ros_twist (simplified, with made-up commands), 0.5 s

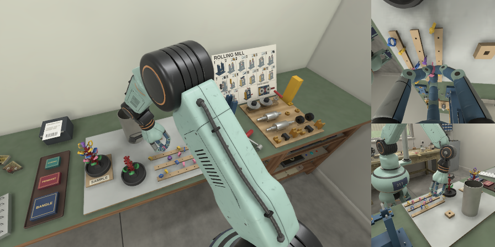R 472 -23 87, -20 -24 -95, 66 -75 5, 0, tips 0 -6 146, 6 5 146, -7 5 146. Base. Camera 37 164 736, 56 -40 -73, -58 -82 0

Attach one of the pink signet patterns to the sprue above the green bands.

twist: {linear: {x: 0.032, y: 0.183, z: 0.058}, angular: {x: 0.79, y: 0.67, z: -0.24}}
gripper: {position: 0.000}
thumb: {thumb_x: 0.000, thumb_y: 0.000, thumb_z: 0.000}
index: {index_x: 0.000, index_y: 0.000, index_z: 0.000}
middle: {middle_x: 0.000, middle_y: 0.000, middle_z: 0.000}
cmd_vel: {linear: {x: 0.000, y: 0.000}, angular: {z: 0.000}}
